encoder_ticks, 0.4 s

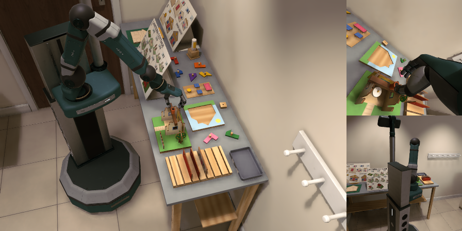R joints -48 13 129 -3 -9, 379 364 961, 11 -1 -99, 58 81 5, 34, tips 15 22 124, 21 71 125, 4 72 125. Torso joints 617. Base. Camera 1199 -237 2072, -53 38 -76, 57 82 1
1507,2199,3519,2014,1949,34,15,22,124,21,71,125,4,72,125,617,0,0,2048

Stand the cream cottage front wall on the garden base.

1478,2264,3438,1997,1802,34,15,21,125,21,71,125,4,72,125,617,0,0,2048
